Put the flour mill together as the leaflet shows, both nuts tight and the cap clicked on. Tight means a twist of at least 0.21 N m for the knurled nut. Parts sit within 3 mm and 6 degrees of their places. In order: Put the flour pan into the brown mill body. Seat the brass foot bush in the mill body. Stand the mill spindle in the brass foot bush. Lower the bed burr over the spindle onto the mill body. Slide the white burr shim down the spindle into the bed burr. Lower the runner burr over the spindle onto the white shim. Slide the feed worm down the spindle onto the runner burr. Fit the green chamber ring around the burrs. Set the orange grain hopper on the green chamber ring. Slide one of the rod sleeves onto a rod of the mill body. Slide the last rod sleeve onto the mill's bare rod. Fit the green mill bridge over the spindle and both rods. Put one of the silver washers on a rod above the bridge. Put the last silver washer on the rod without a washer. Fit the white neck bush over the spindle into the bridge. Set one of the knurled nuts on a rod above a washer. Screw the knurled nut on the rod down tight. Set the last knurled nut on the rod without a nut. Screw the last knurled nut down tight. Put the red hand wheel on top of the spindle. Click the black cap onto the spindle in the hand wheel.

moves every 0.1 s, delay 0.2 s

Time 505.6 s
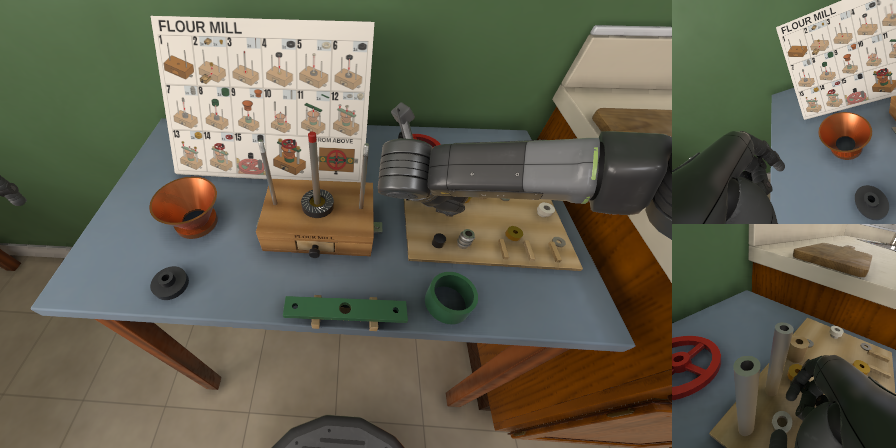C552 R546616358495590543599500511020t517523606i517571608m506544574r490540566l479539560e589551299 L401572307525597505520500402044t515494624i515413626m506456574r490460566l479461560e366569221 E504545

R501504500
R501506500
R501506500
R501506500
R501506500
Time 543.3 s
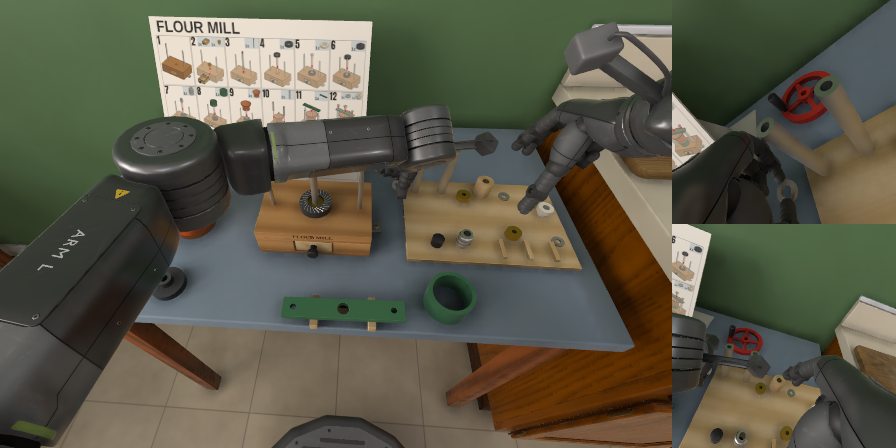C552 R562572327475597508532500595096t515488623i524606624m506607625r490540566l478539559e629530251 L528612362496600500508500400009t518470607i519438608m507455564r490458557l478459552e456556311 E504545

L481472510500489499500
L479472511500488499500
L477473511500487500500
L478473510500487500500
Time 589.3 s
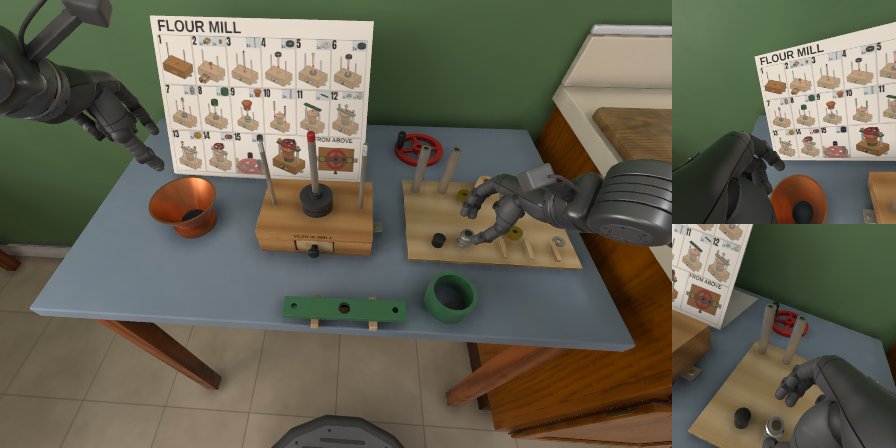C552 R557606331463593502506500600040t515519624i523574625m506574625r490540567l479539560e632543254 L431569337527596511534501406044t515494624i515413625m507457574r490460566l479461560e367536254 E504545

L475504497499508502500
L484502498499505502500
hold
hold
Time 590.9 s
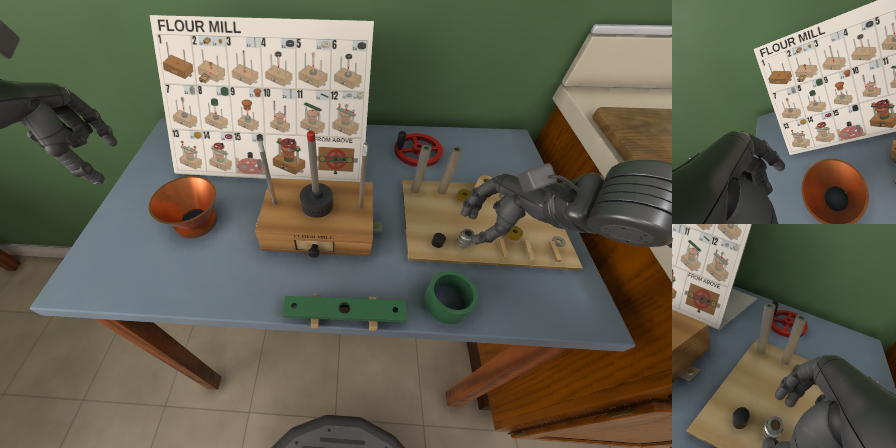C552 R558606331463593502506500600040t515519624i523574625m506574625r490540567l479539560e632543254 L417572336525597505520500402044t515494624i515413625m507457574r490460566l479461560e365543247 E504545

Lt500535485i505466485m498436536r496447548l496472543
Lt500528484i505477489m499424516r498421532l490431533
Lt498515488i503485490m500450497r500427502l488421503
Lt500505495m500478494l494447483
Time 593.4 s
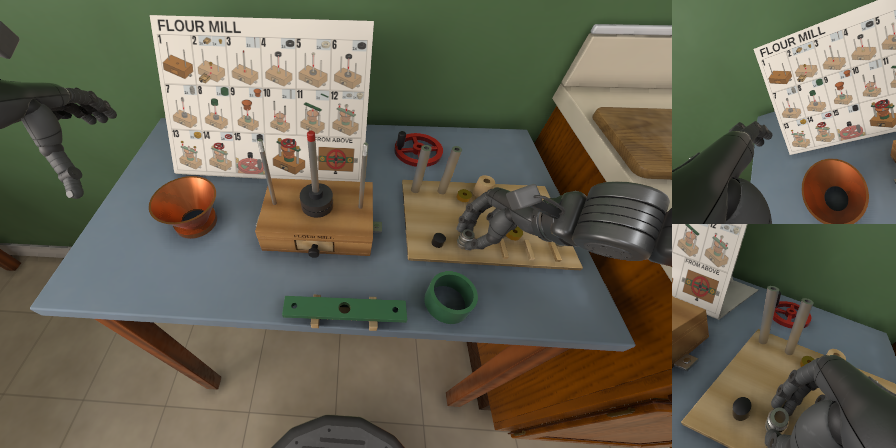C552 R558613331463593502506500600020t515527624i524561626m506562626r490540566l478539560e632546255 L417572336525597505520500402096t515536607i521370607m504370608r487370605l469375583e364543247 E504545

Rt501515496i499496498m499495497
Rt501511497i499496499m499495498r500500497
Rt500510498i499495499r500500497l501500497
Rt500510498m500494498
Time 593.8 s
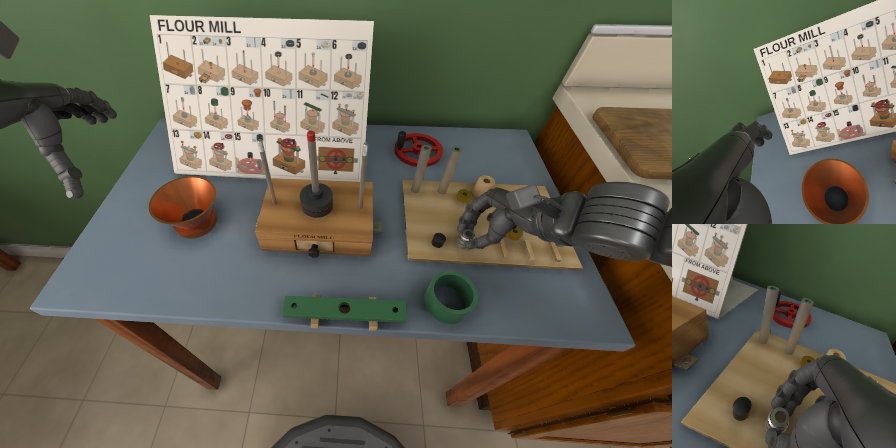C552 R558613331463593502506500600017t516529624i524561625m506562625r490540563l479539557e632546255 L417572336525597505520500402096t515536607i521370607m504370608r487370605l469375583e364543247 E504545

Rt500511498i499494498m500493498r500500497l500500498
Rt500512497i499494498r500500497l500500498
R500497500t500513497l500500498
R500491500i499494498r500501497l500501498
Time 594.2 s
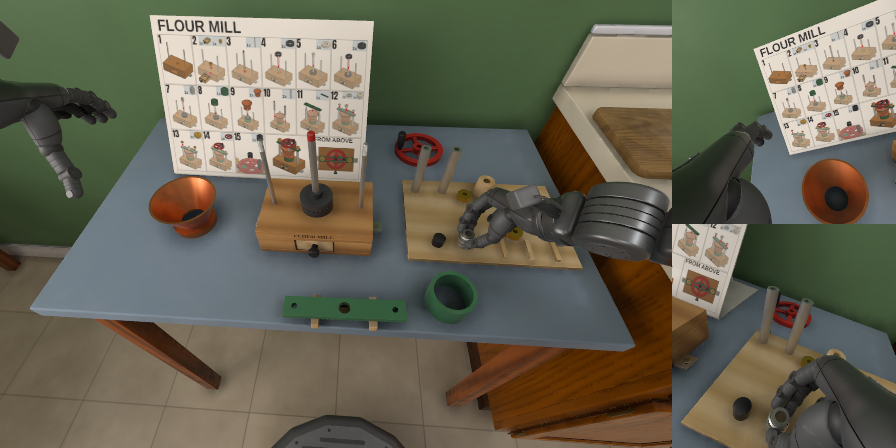C552 R558613331463593502506500600017t516529624i524560625m506561625r490540560l479539554e632546255 L417572336525597505520500402096t515536607i521370607m504370608r487370605l469375583e365543247 E504545

R498483499500501500500t501514496m500493497
R492475498500504500500m500492497l500501499
R483469495500508500500t501514496i499493498r499501499l500501499
R470464493500513500500t501516495m500491496e489484521
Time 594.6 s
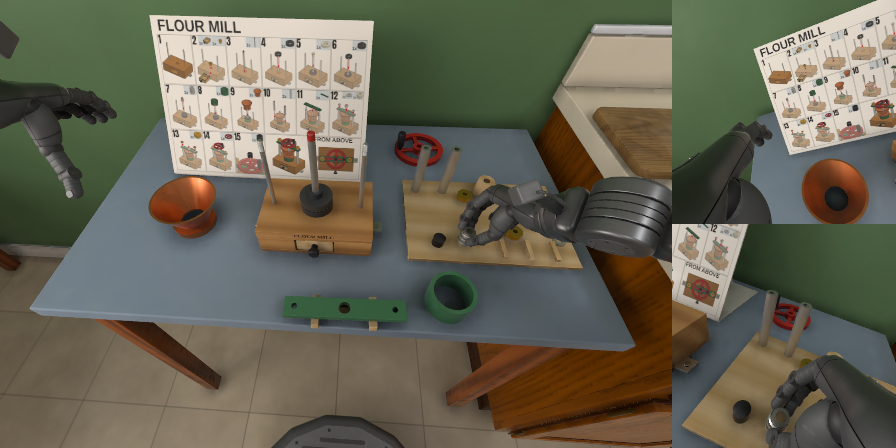C552 R558611331463593502506500600017t515529624i524560625m506561625r490541557l479540552e632546255 L417572336525597505520500402096t515536607i521370607m504370608r487370605l469375583e364543247 E504545

R461462492500517500500r500502499l500501499e480477534
R456460491500520500500i498492497
R454459492500521500500
R454460493500521500500
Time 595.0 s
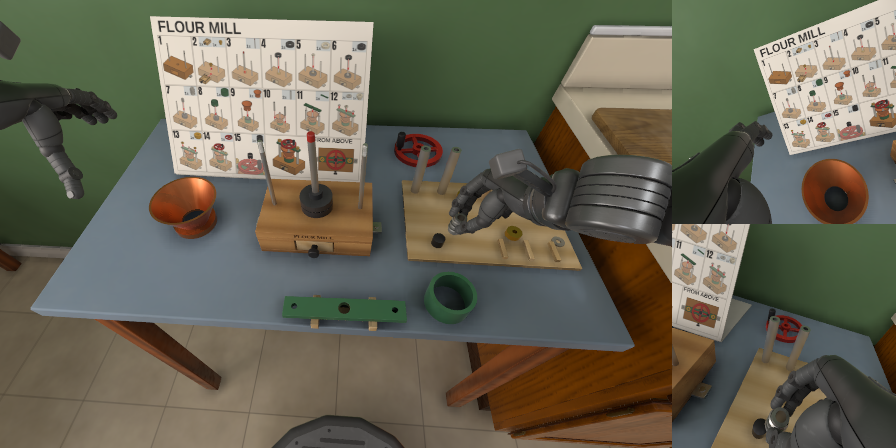C552 R546597330464593509524500597016t515529624i524560625m506561625r490542556l478541551e625538266 L417572336525597505520500402096t515536607i521370607m504370608r487370605l469375583e364543247 E504545

R454462497500520500500e445463547
R454463501500520500500e440462542
R454463506500520500500
R455464510500521500500
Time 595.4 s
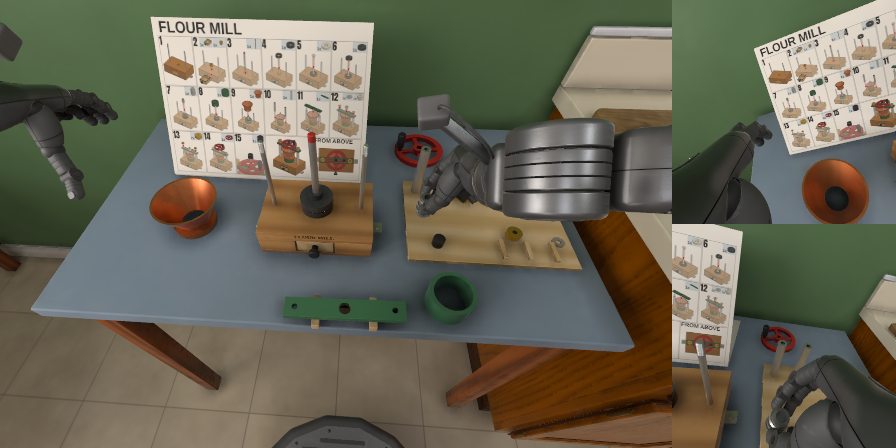C552 R529582328468593519549500587016t515529624i524560625m506561625r490543556l478542551e606525283 L417572336525597505520500402096t515536607i521370607m504370608r487370605l469375583e365543247 E504545

R454465514500521501500
R455467518500520501500
R455468521500520501500
R456470522500520500500
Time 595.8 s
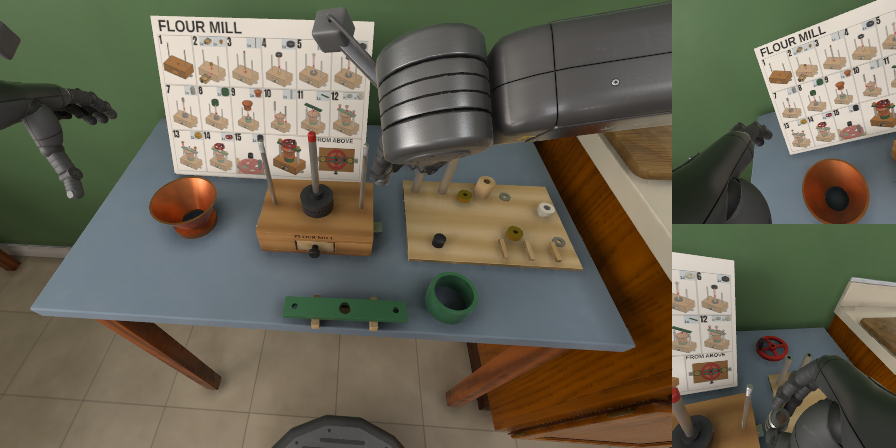C552 R512569332473593527571500571016t515529624i524560625m506561625r490543556l478542551e582515293 L418572336525597505520500402096t515536607i521370607m504370608r487370605l469375583e365543247 E504545

R459473521500518500500e434484501
R466479518501515500500e444487497
R477487513501511500500
R489499506
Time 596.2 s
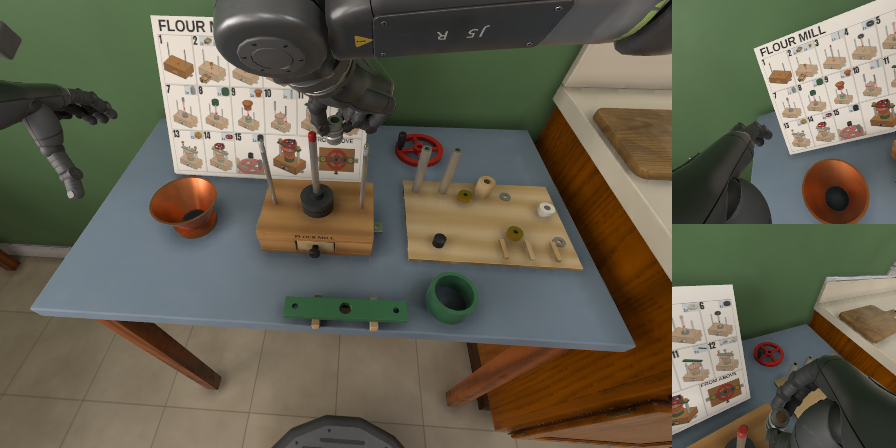C552 R496559341481593531586500551016t515529624i524560625m506561625r490543556l478542551e557509294 L418572336525597505520500402096t515536607i521370607m504370608r487370605l469375583e365543247 E504545

R497506503
hold
hold
hold
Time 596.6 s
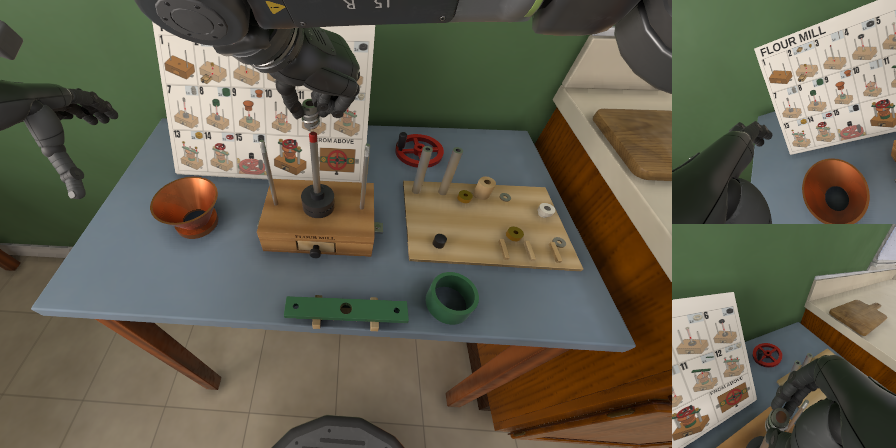C552 R492559344483593533589500545016t515529624i524560625m506561625r490543556l478542551e552510295 L418572336525597505520500402096t515536607i521370607m504370608r487370605l469375583e365543247 E504545

hold
hold
hold
R502499498
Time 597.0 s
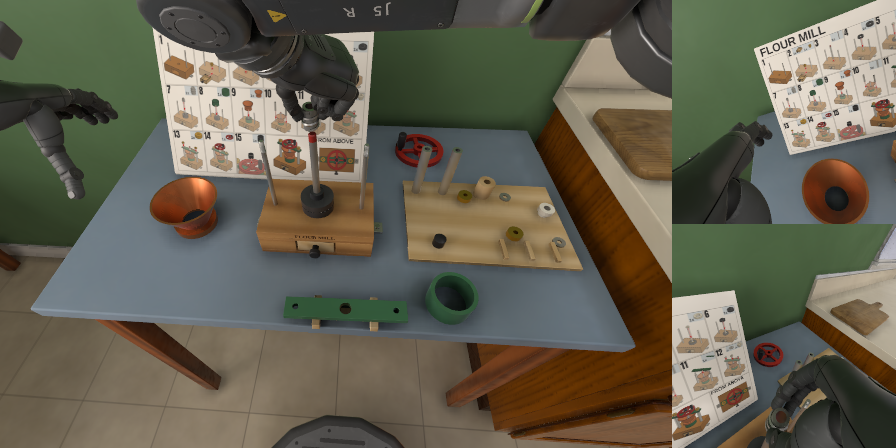C552 R492559344483593534589500545016t515529624i524560625m506561625r490543556l478542551e552510295 L418572336525597505520500402096t515536607i521370607m504370608r487370605l469375583e365543247 E504545

R502499498500501500500
hold
hold
hold
R501500499498500499500
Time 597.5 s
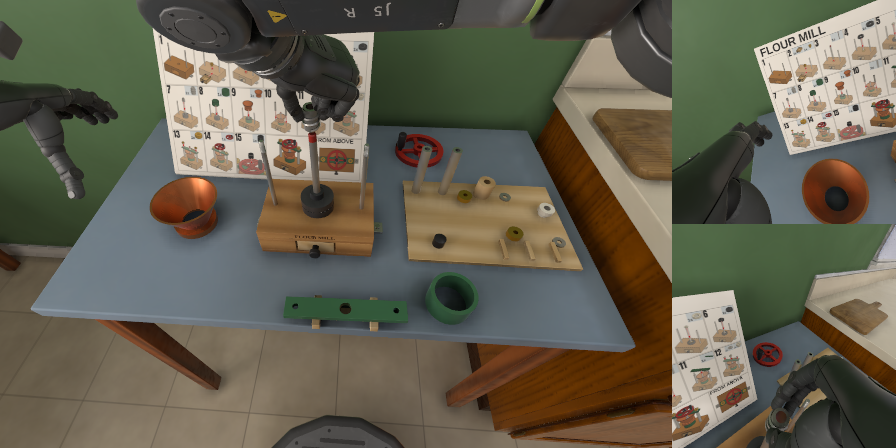C552 R492559344484593534590500544016t515529624i524560625m506561625r490543556l478542551e552510295 L418572336525597505520500402096t515536607i521370607m504370608r487370605l469375583e365543247 E504545

R500501500494500498500
R500503500494500497500
R500504500496500498500
R501505499
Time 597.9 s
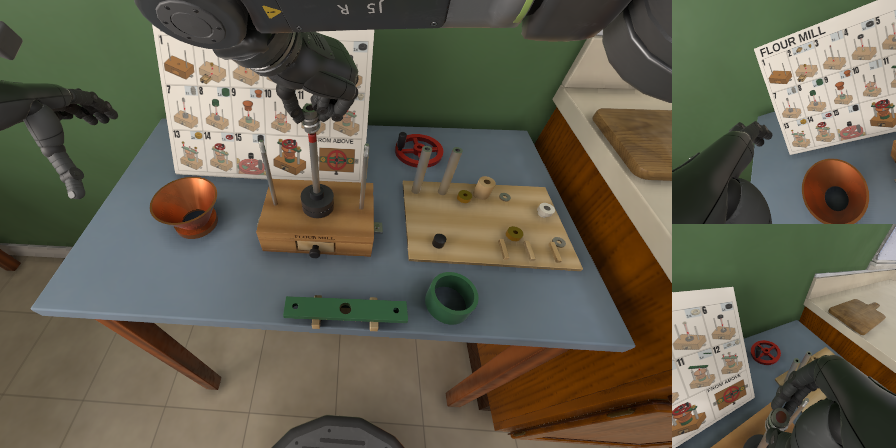C552 R492560344485594530590500544016t515529624i524560625m506561625r490543556l478542551e551511295 L418572336525597505520500402096t515536607i521370607m504370608r487370605l469375583e365543247 E504545

R502504499
R502504499
R501505499
R501505499
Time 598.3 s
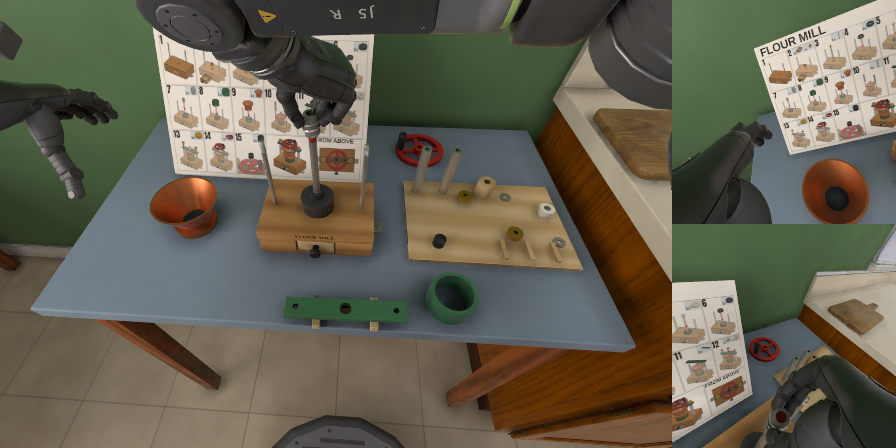C552 R492562344487595527590500544016t515529624i524560625m506561625r490543556l478542551e550512296 L418572336525597505520500402096t515536607i521370607m504370608r487370605l469375583e365543247 E504545

R501506498i499493498
R501505498
R501505499
R501503499
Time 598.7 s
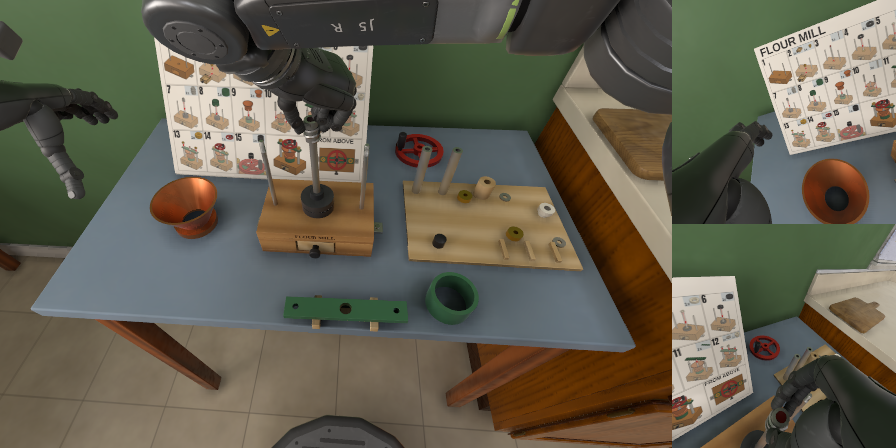C552 R492565344487595527590500544017t515529624i524560625m506561625r490543556l478542551e550513296 L418572336525597505520500402096t515536607i521370607m504370608r487370605l469375583e365543247 E504545

hold
hold
hold
R501505499e499508504
R501512499e501517508
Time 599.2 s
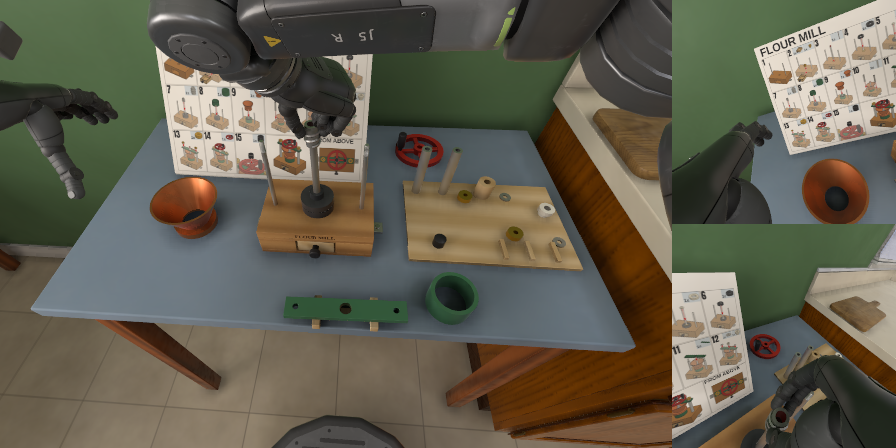C552 R492566344487595527590500544016t515529624i524560625m506561625r490543556l478542551e550514297 L418572336525597505520500402096t515536607i521370607m504370608r487370605l469375583e365543247 E504545

R501521499e501522510
R501525499
R501527498e500520508
R501528498e499525509 Le500500499
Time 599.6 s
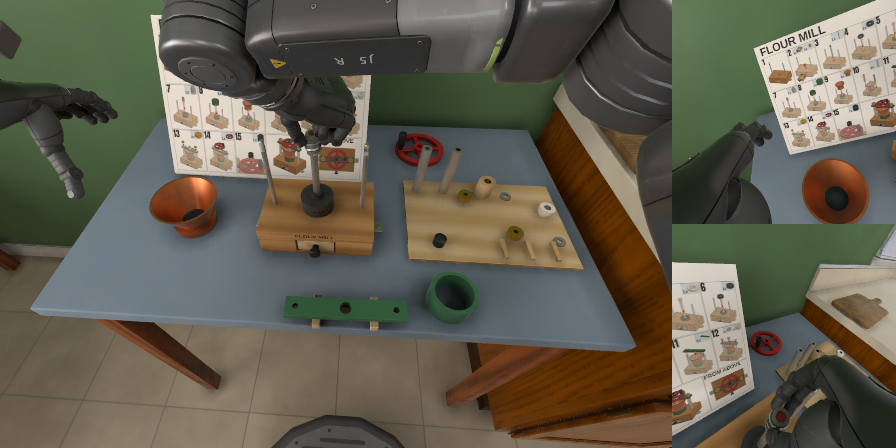C552 R492571344487595527590500544016t515529624i524560625m506561625r490543556l478542551e551518299 L418572336525597505520500402096t515536607i521370607m504370608r487370605l469375583e365543247 E504545

R501527498e498523508
R501527499e499520506
R501522499e496517505
R501518498500500499500e497516504
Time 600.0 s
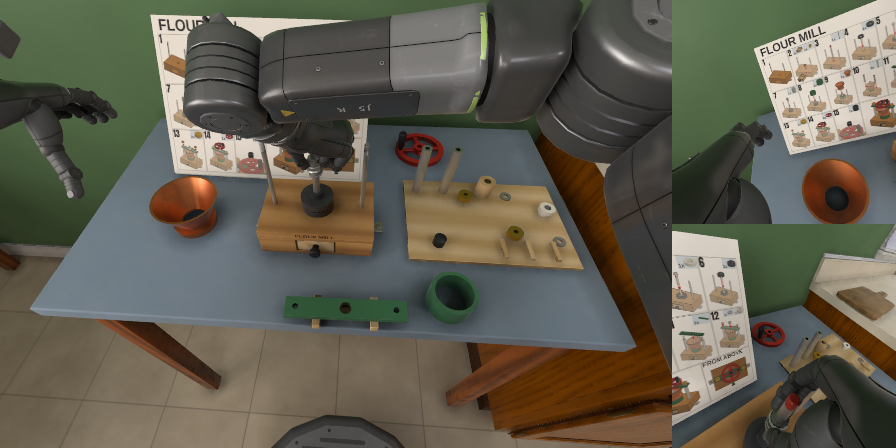C552 R492583344487595527590500544016t515529624i524560625m506561625r490543556l478542551e551528302 L418572336525597505520500402096t515536607i521370607m504370608r487370605l469375583e365543247 E504545

R501514498e498517504
R501510499e499514503
R501505499e500510502
hold
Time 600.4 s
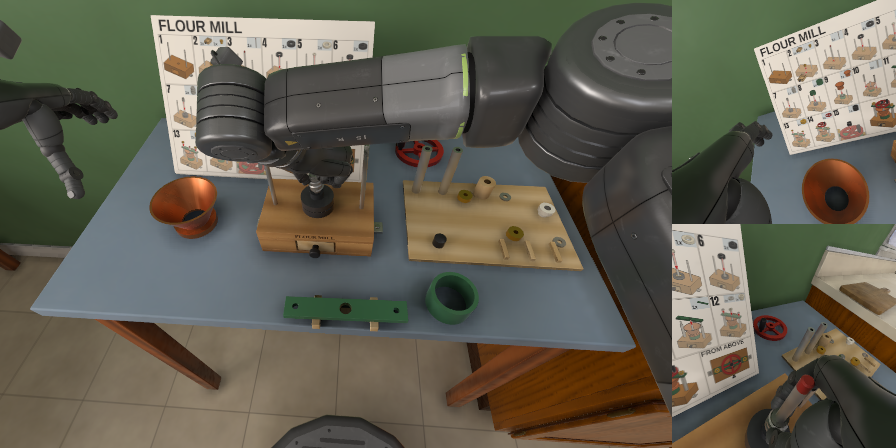C552 R492590344488595527590499544016t515529624i524560625m506561625r490543556l478542551e551534304 L418572336525597505520500402096t515536607i521370607m504370608r487370605l469375583e365543247 E504545

hold
hold
R501499499t501512496i499495498m500493497
Rt500504499i500498499m500498499
Rt500499500i500501500m500501500
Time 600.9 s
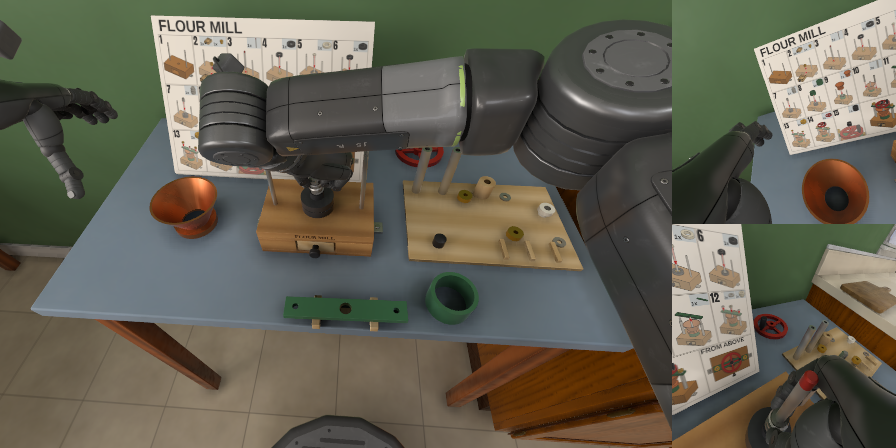C552 R492590344488595527590499544016t515529624i524560625m506561625r490543556l478542551e551535304 L418572336525597505520500402096t515536607i521370607m504370608r487370605l469375583e365543247 E504545

Rt500499500i500501500m500501500
Rt500499500i500502500m500502500
Rt500498500i500503500m500502500
Rt500495500i500507500m500507500r500499501l500499501
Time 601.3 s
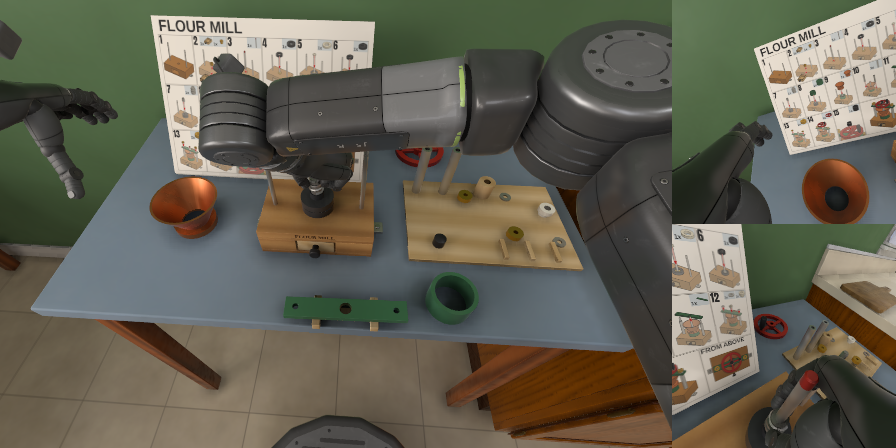C552 R492590344488595527590499544020t515527624i524561625m506563626r490543556l478542551e551535304 L418572336525597505520500402096t515536607i521370607m504370608r487370605l469375583e365543247 E504545

Rt500494500i500508500m500507500r500497503
Rt500497500r500498506l501498505
Rr500499504l501499504
Rr500500503
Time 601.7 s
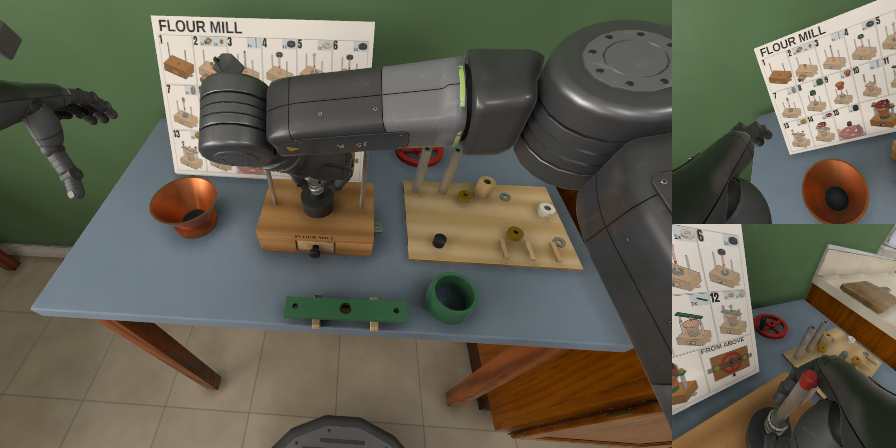C552 R492590344488595527590499544033t515522624i524569625m506570625r490541558l478541552e551535304 L418572336525597505520500402096t515536607i521370607m504370608r487370605l469375583e365543247 E504545

Rr500500502l500500502
R501498499
R501492498r500500502l500500502
R502485496501501500500r500500502l500500502
R507479488502504501500r500500502
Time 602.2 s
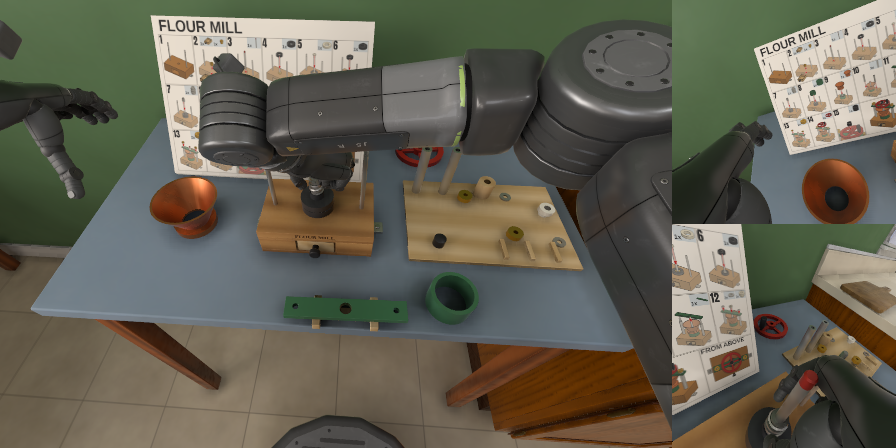C552 R492590344488595527590499544034t515522624i524571625m506571626r490540563l478540557e551535304 L418572336525597505520500402096t515536607i521370607m504370608r487370605l469375583e365543247 E504545

R512479479502508501500r500500502l500500502
R516484472502511501500
R516490470502511501500e505484496
R514496475502509501500e501482495
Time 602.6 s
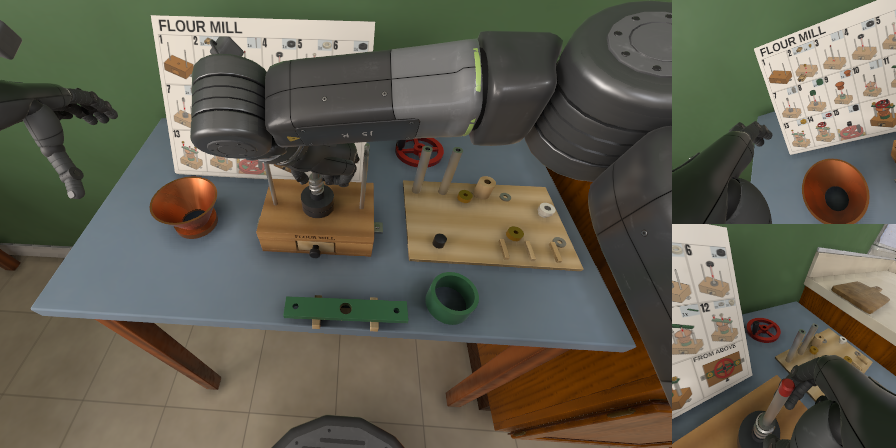C552 R494583339488595530592499538034t515522624i524571625m506571626r490540565l478539559e553531303 L418572336525597505520500402096t515536607i521370607m504370608r487370605l469375583e365543247 E504545

R510498482502507500500e500482495
R506499490
R503499495500502500500 L501499499
hold
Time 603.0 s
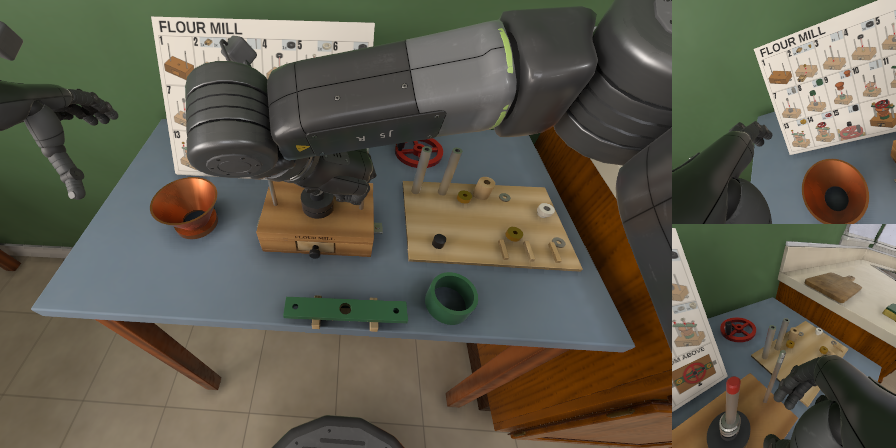C552 R499582331491594534596499528034t515522624i524571625m506571626r490540566l478540560e554526302 L418572336525597505520500402096t515536607i521370607m504370608r487370605l469375583e365543247 E504545

hold
hold
Rt500499501i499502501
Rt500492502i498511502m499491495
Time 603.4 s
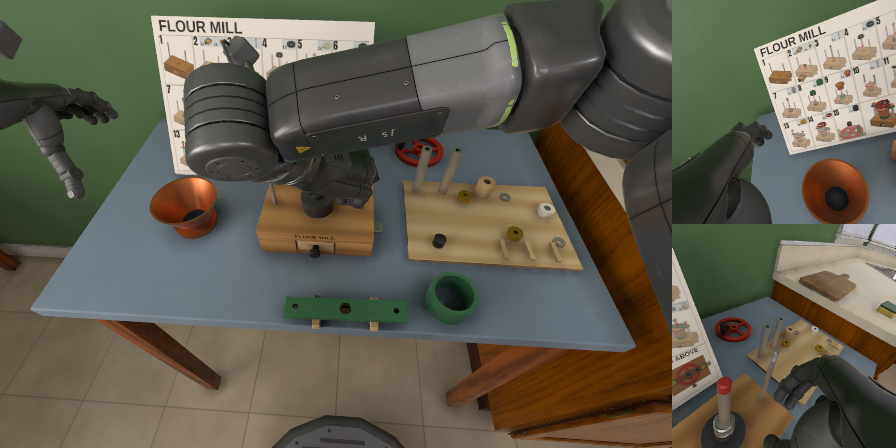C552 R499582330491594534596499527034t515522624i524571625m506571626r490540566l478540560e555525302 L418572336525597505520500402096t515536607i521370607m504370608r487370605l469375583e365543247 E504545

Rt500480502i496521502m499478478
Rt500473499i494528498m500474459
Rt500475497i494522497m499484461
Ri496513497m501495478
Ri497505498m501500489
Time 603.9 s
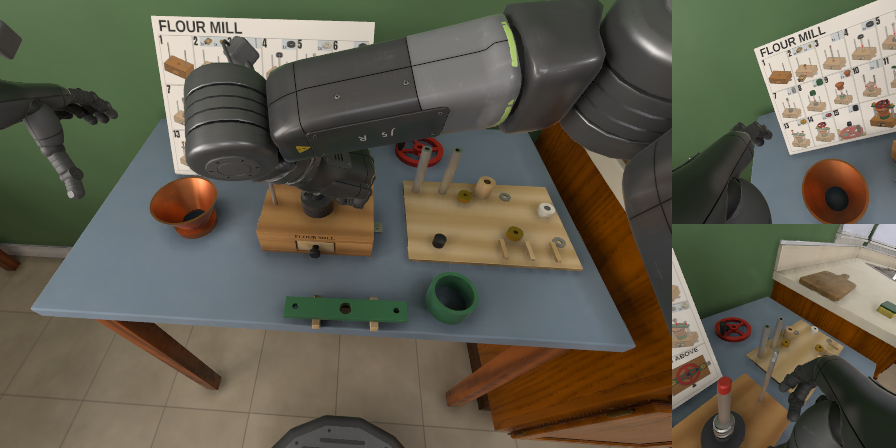C552 R499582330491594534596499527052t515503626i520592627m505548601r490540566l478540560e555525302 L418572336525597505520500402096t515536607i521370607m504370608r487370605l469375583e365543247 E504545

hold
hold
Ri500503499
hold
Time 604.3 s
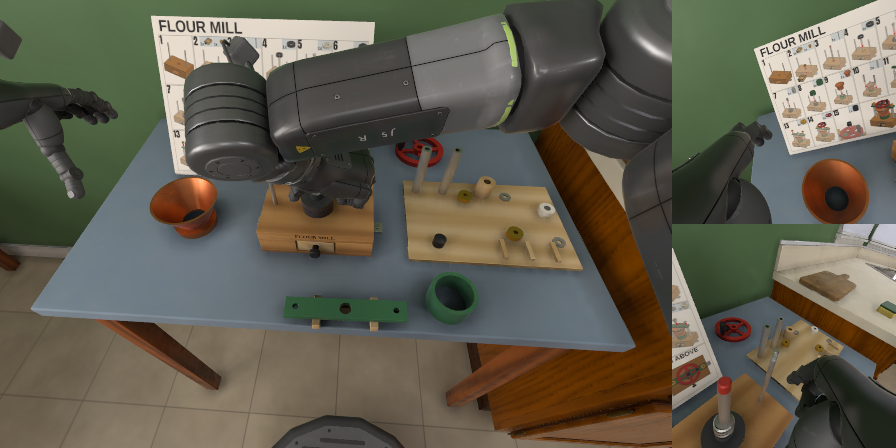C552 R499582330491594534596499527070t515488623i515603625m506543576r490540566l478540560e555525302 L418572336525597505520500402096t515536607i521370607m504370608r487370605l469375583e365543247 E504545

hold
R506501496500502500500t500508502i500495501e500495498
R513504492501505500500i500495501e501489496
R524508485503510500500t500505501e506481493
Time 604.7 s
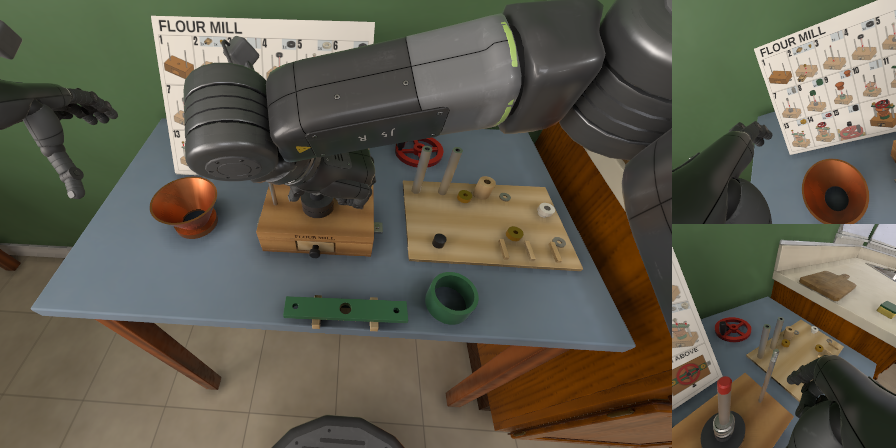C552 R499582330491594534596499527071t515488623i515603624m506543575r490540566l478540560e555525302 L418572336525597505520500402096t515536607i521370607m504370608r487370605l469375583e365543247 E504545

R532512479504514500500t500505501i499500500m500500499l501500499e508477491
R540515474504517500500t500501500i500505499l501500500e508470487
R543517472504519500500t500502500i500504499e509476489
R546518471504520500500t500508501i500495501m500500498r500500498l500500499e512487493
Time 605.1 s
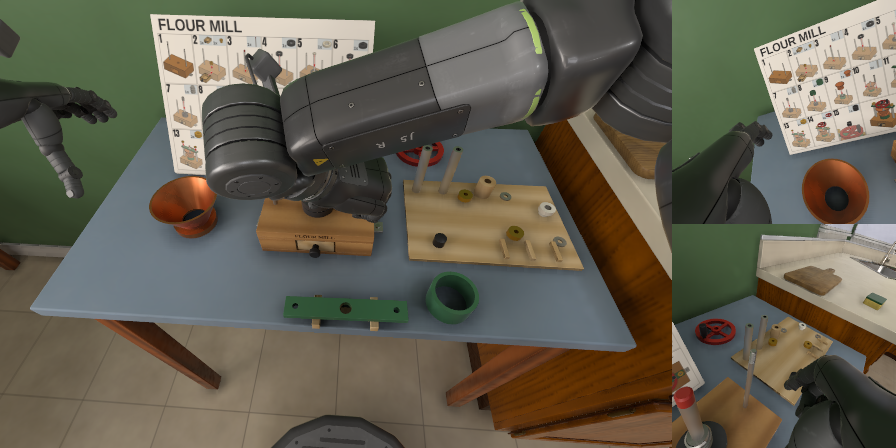C552 R507585326495593538599498516059t515495625i515595627m506544575r490540566l478540559e557519299 L418572336525597505520500402096t515536607i521370607m504370608r487370605l469375583e365543247 E504545

R546518471504520500500t500499499i500502499m500500501r499500500l500499500
R546518471504520500500t500501500i500501500m500500501
R545518472504520500500t500506501i500495501m500500499r500500499l500500499
R544518472504519500500t500497500i500500499m500500501r500500501l500500501
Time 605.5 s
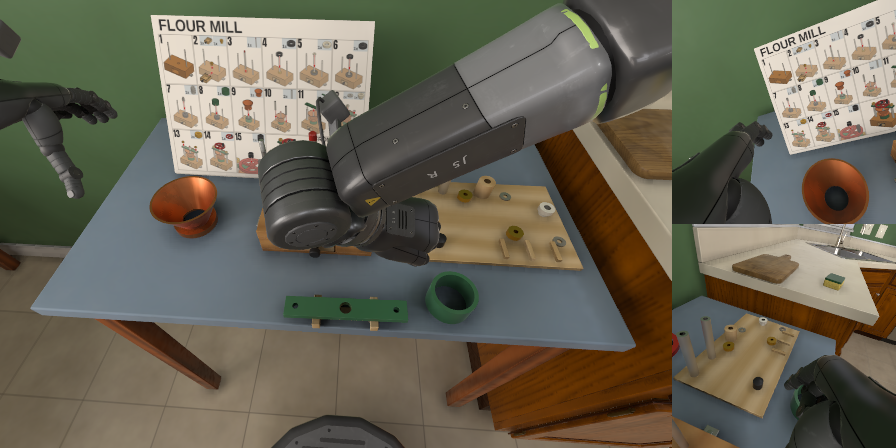C552 R526592314506590544599499488056t515499625i515597626m506543574r490540565l479539559e564514297 L418572336525597505520500402096t515536607i521370607m504370608r487370605l469375583e365543247 E504545

R541517474504518500500m500500501r500500501l500500501
R530519480503513500500m500500501
R519521487502509499500i500502500
R509519494
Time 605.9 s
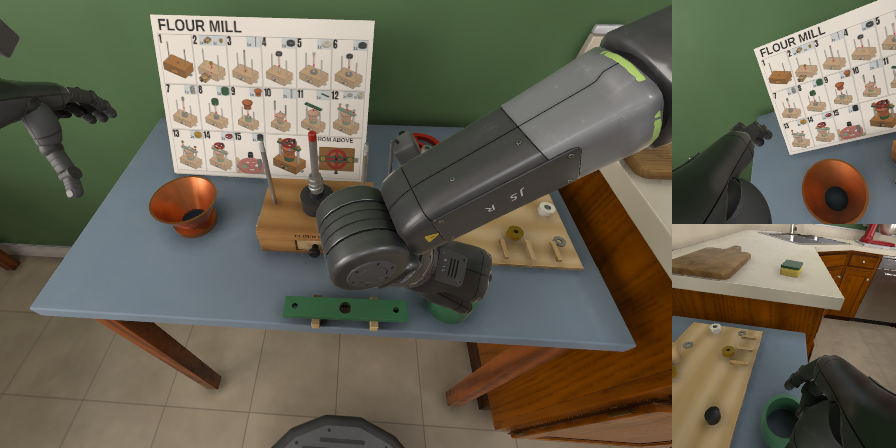C552 R542599305517587546594500465058t515497625i515597625m506543575r490540566l479539560e571517297 L418572336525597505520500402096t515536607i521370607m504370608r487370605l469375583e365543247 E504545

R504515498e499514506
R501508500e502511504 Le500499499
hold
hold
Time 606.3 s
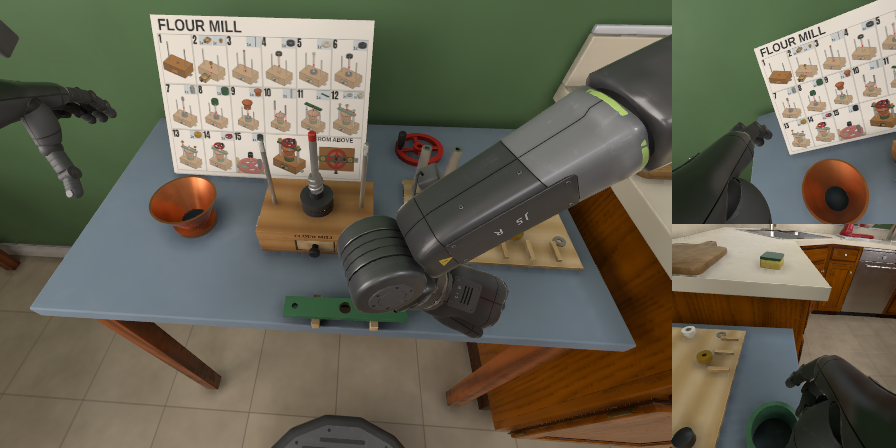C552 R545605302520586546592500460060t515496625i515598626m506544575r490540566l478539560e571521299 L418571336525597505520500402096t515536607i521370607m504370608r487370605l469375583e365543247 E504545

hold
hold
hold
hold
